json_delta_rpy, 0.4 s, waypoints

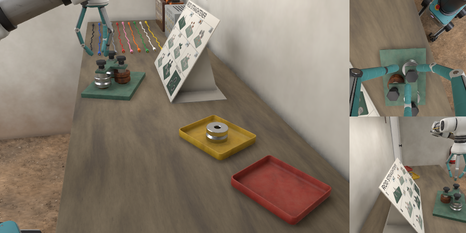R 513 0 153, -1 -1 -100, -22 98 -1, 43, tips 0 -28 200, 24 14 200, -25 14 199. Base. Camera 72 -1002 465, 53 71 -46, 80 -60 0

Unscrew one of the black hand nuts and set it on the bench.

{"arm": {"position": {"x": 9.6, "y": 25.8, "z": -4.1}, "rotation": {"roll": 0.7, "pitch": -0.2, "yaw": 2.0}, "thumb": {"thumb_x": 0.0, "thumb_y": 0.4, "thumb_z": 0.1}, "index": {"index_x": 0.3, "index_y": 0.2, "index_z": 0.1}, "middle": {"middle_x": -0.1, "middle_y": 0.3, "middle_z": 0.4}}, "base": {"forward": 0.2, "left": 0.0, "turn_left": 0.0}}
